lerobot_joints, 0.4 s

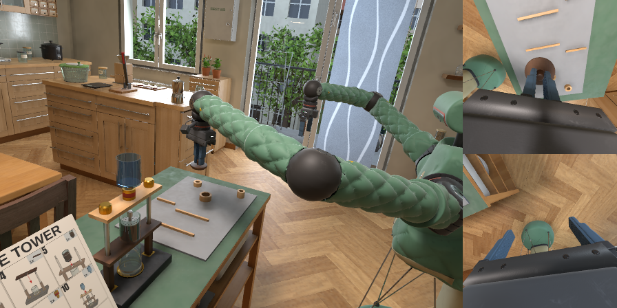R joints 115 49 -94 115 -69 97 -114, 658 -186 261, 0 0 -100, 0 -100 0, 110. L joints 120 54 -111 86 107 -95 -77, 838 450 238, 0 0 -100, 96 -27 0, 15. Torso joints 452. Base. Camera 244 1307 660, 45 -82 -35, -86 -51 10
{"right_j1.pos": 115.2, "right_j2.pos": 48.9, "right_j3.pos": -93.8, "right_j4.pos": 114.7, "right_j5.pos": -69.0, "right_j6.pos": 96.7, "right_j7.pos": -113.5, "right_grip.pos": 100, "left_j1.pos": 119.8, "left_j2.pos": 54.0, "left_j3.pos": -111.1, "left_j4.pos": 85.6, "left_j5.pos": 106.6, "left_j6.pos": -94.5, "left_j7.pos": -76.8, "left_grip.pos": 13, "t1.pos": 452.0, "forward.pos": 0.0, "left.pos": 0.0, "turn_left.pos": 0.0}

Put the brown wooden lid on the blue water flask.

{"right_j1.pos": 115.2, "right_j2.pos": 48.9, "right_j3.pos": -93.8, "right_j4.pos": 114.6, "right_j5.pos": -69.0, "right_j6.pos": 96.8, "right_j7.pos": -113.6, "right_grip.pos": 100, "left_j1.pos": 124.3, "left_j2.pos": 56.5, "left_j3.pos": -111.9, "left_j4.pos": 79.6, "left_j5.pos": 106.3, "left_j6.pos": -100.3, "left_j7.pos": -71.9, "left_grip.pos": 0, "t1.pos": 451.5, "forward.pos": -0.1, "left.pos": 0.0, "turn_left.pos": 0.0}
